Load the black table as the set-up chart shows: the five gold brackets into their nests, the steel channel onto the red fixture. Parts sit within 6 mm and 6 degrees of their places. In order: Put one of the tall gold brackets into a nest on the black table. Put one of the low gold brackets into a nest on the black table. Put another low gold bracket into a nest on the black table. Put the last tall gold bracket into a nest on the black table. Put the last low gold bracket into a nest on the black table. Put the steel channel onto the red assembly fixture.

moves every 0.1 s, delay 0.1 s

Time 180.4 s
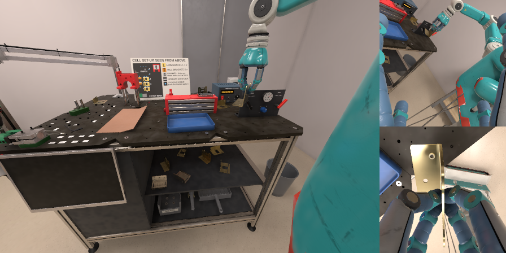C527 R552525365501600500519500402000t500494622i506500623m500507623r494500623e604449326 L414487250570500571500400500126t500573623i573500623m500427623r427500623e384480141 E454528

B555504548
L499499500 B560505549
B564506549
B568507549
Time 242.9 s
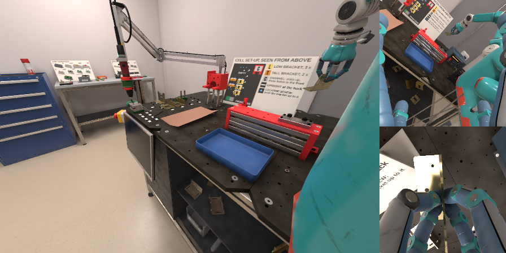C527 R635517381530592527447539424000t500495621i507500622m500508621r495500623e602425308 L414487250570500571500400500126t500573623i573500623m500427623r427500623e385481141 E454528

R455476505495484499500t499529473i463500462m498464464
R456475508495484499500t499529473m498464464
R457474511495485500500t499529473m498464464
R458475513495485500500t499529473m498464464e504504503
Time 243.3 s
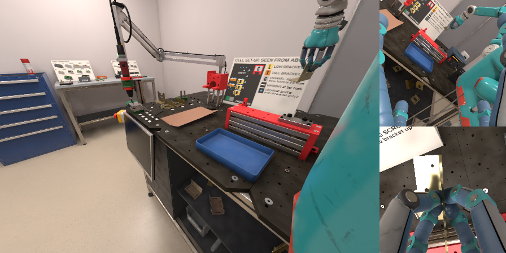C527 R613506382525593525470533410000t500495621i507500622m500508621r495500623e598420305 L414487250570500571500400500126t500573623i573500623m500427623r427500623e385481141 E454528

R459476514496485499500t499529473m498464464e509510506
R463477513497486499500t499529473m498464464
R469480510497488500500t499529473m498464464
R478485507498491500500t499529473m498465464
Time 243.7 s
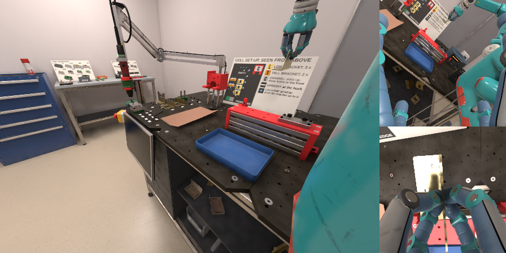C527 R596497388521595525490527404000t500495621i507500622m500508621r495500623e599422307 L414487250570500571500400500126t500573623i573500623m500427623r427500623e385481141 E454528

R489492503t499529473m497465464
Rt499529473m497465465
Rt499529473i463500463m497465465
Rt499529472m497465464
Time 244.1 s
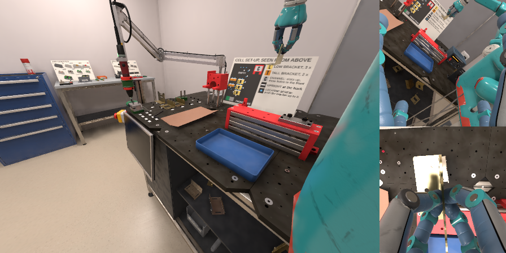C527 R590493390519595524498525403000t500495621i507500622m500508621r495500623e599424309 L414487250570500571500400500126t500573623i573500623m500427623r427500623e385481141 E454528

Rt498529472m497465464 B501500500
Rt498529472m497465464 B506500499
Rt498529472m497465464 B514500498
Rt498529472m497465464 B522500497
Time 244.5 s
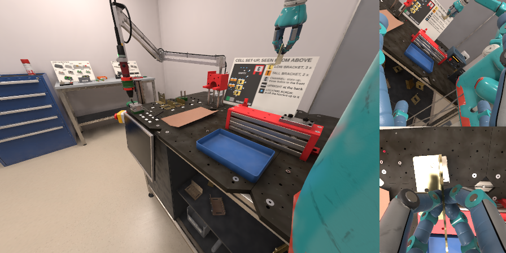C527 R590493390519595525498525403000t500495621i507500622m500508621r495500623e599424309 L414487250570500571500400500126t500573623i573500623m500427623r427500623e385481141 E454528

R498499502t498529472m497465464 B529500495
Rt498529472i464500464m497465465 B536500493
Rt498529472m497465465 B544499492
Rt498529472m497465465 B550499492
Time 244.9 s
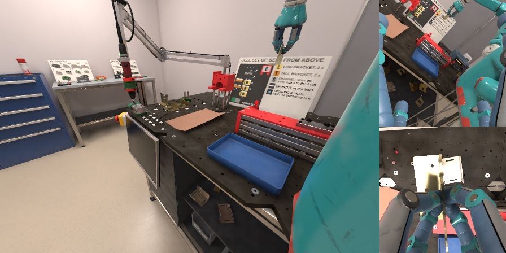C527 R590493390519595524498525403000t500495621i507500622m500508621r495500623e599424309 L414487250570500571500400500126t500573623i573500623m500427623r427500623e385481141 E454528

Rt498529472m497465465 B555499494
Rt498529472m497465465 B561499493
Rt498529472m497465465 B565499493
Rt498529472m497465465 B568498493
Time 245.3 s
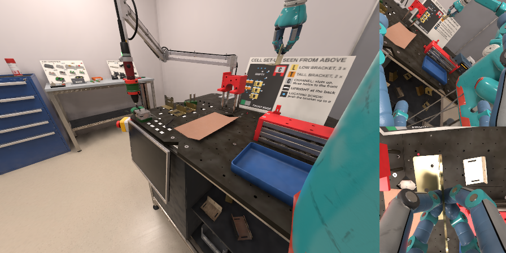C527 R590493390519595524498525403000t500495621i507500622m500508621r495500623e599424309 L414487250570500571500400500126t500573623i573500623m500427623r427500623e385481141 E454528

Rt498530472i464500465m496465465 B570498493
Rt498530472m496465465 B572498494
Rt498530471m496465465 B573498495
Rt498530471m496465465 B573498495
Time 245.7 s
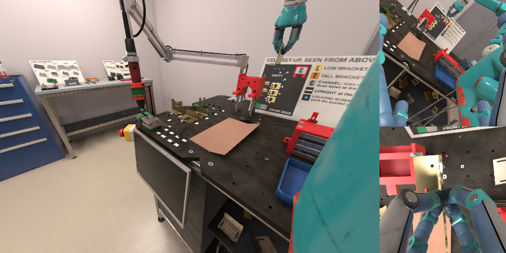C527 R590493390519595524498525403000t500495621i507500622m500508621r495500623e599424309 L414487250570500571500400500126t500573623i573500623m500427623r427500623e385481141 E454528

Rt498530471m496465465 B572498495
Rt498530471m496465465 B569498497
Rt498530471i465500466m496465465 B566498499
Rt498530471m496465465 B562498501
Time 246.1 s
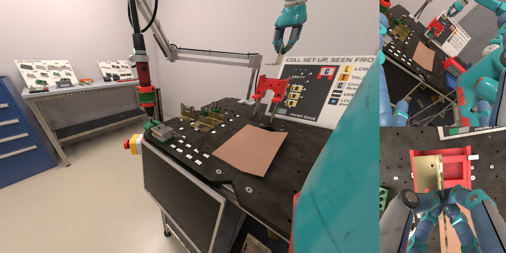C527 R590493390519595524498525403000t500495621i507500622m500508621r495500623e602424307 L414487250570500571500400500126t500573623i573500623m500427623r427500623e388481138 E454528

Rt498530471m496465465 B558498503
Rt498530471m496465465 B552498504
Rt498530471m496465465 B546498505
Rt498530471m496465466 B540498506
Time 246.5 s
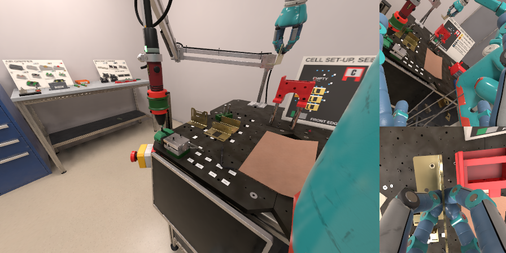C527 R590493390519595524498525403000t500495621i507500622m500508621r495500623e600423309 L414487250570500571500400500126t500573623i573500623m500427623r427500623e386481141 E454528

Rt498530471i465500467m496465466 B533498507
Rt498530471m496465466 B525498508
Rt498530471m496465466 B518498510
Rt498530471m496465466 B510498510
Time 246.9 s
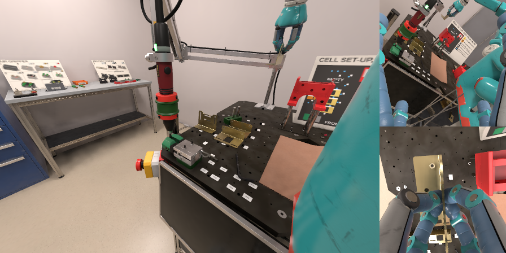C527 R590493390519595524498525403000t500495621i507500622m500508621r495500623e600423308 L414487250571500571500400500126t500573623i573500623m500427623r427500623e386481140 E454528

Rt498530470m496465465
Rt498530471m495465466
Rt498530471i465500468m495465466
Rt498530471m495465466
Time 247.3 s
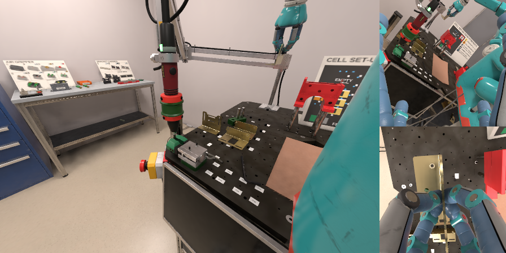C527 R590493390519595524498525403000t500495621i507500622m500508621r495500623e599424309 L414487250570500571500400500126t500573623i573500623m500427623r427500623e385481141 E454528

Rt498530470m495465466
Rt497530470m495465466
Rt497530470i466500468m495465466
Rt497530470m495465466
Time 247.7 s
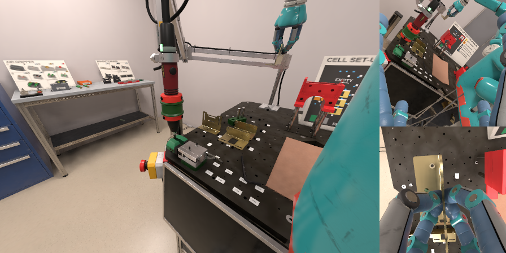C527 R590493390519595524498525403000t500495621i507500622m500508621r495500623e599424309 L414487250570500571500400500126t500573623i573500623m500427623r427500623e385481141 E454528

Rt497530470m495465466
Rt497530470m495465466
R495502499499496500500t497530470m495465466 B500500500
R485510499498488500500t497530470i466500469m495465466
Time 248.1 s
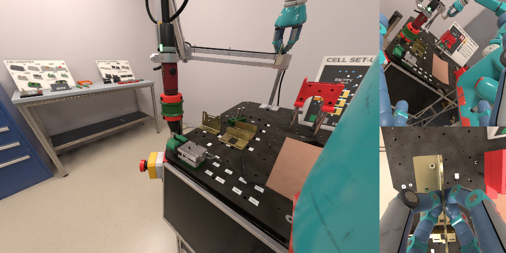C527 R590493390519595524498525403000t500495621i507500622m500508621r495500623e599424309 L414487250570500571500400500126t500573623i573500623m500427623r427500623e385481141 E454528

R478516499497482500500t497530470m495465466
R476517499497481500500t497530470m495465466 L500499500
R476516498497481500500t497530470m495465466
R476516498498481500500t497530470m495465466
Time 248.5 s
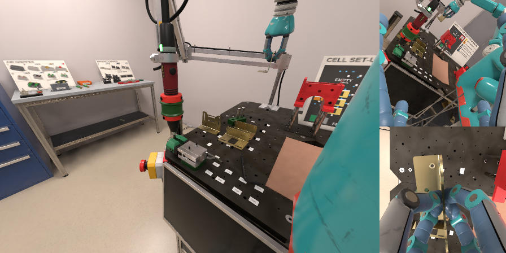C527 R580501390513596524522521405000t500495621i507500622m500508621r495500623e601427312 L414487250570500571500400500126t500573623i573500623m500427623r427500623e385481141 E454528

R476517498498481500500t497530470m495465466
R477517499498480500500t497530470m494465466
R476517499498480500500t497530470m494465466
R476516499499481500500t497530470i467500470m494465466
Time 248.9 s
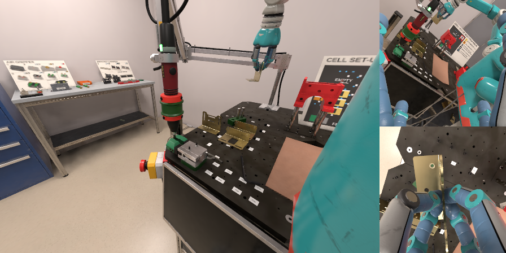C527 R570509390506597524549518415000t500495621i507500622m500508621r495500623e602433317 L414487250570500571500400500126t500573623i573500623m500427623r427500623e385481141 E454528

R476516499499481500500t497530469m494465466
R476516499499480500500t497530469m494465466
R476516499500480500500t497530469m494465466
R476516499500481500500t497530469m494465466
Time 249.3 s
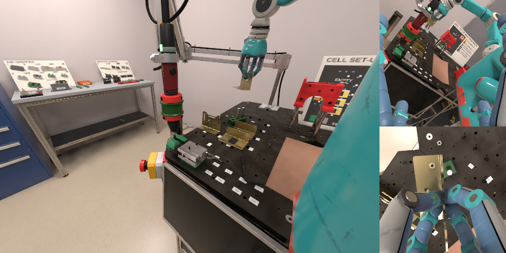C527 R559517390500597523572516432000t500495621i507500622m500508621r495500623e604444323 L414487250570500571500400500126t500573623i573500623m500427623r427500623e385481141 E454528

R476516499500481501500t497530469m494465466
R476517499501481501500t497530470m494465467
R477517499502481500500t497530470m494465467
R477517498501481500500t497530470i467500471m494465467
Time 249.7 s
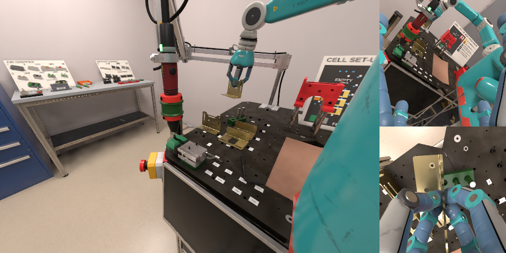C527 R549524390494597523586517452000t500495621i507500622m500508621r495500623e606460329 L414487250570500571500400500126t500573623i573500623m500427623r427500623e385481141 E454528

R478517499501480500500t497530469m494465466
R480520500502480501500t497530469m494465466
R485523499502481501500t497530469m494465466
R491526499503481501500t497530469m494465466
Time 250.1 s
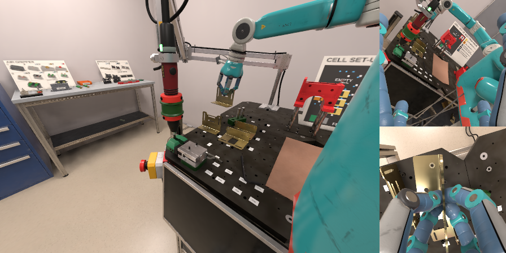C527 R539534389487597522597517483000t500495621i507500622m500508621r495500623e603472333 L414487250570500571500400500126t500573623i573500623m500427623r427500623e385481141 E454528

R495528499502485500500t497530469m494465466
R499529499501491500500t497530469m494465466
R500522500t497530469m493465466
R501510500t497530469i468500472m493465466
